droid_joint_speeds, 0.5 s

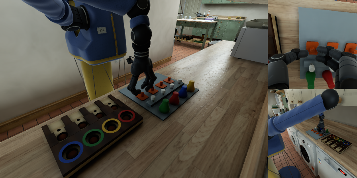R joints 118 37 -120 112 -67 17 71, 717 -173 957, -1 7 -100, -5 100 8, 21, tips 0 -22 158, 15 21 160, -15 21 160. Torso joints 631. Camera 1089 -552 1310, -63 55 -54, 65 76 1

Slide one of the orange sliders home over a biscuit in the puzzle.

[-0.03, 0.00, -0.01, 0.00, 0.02, -0.03, 0.00, 0.93, 0.000, 0.011, 0.000, 0.000, -0.009, 0.000, 0.000, -0.009, 0.000, 0.000]
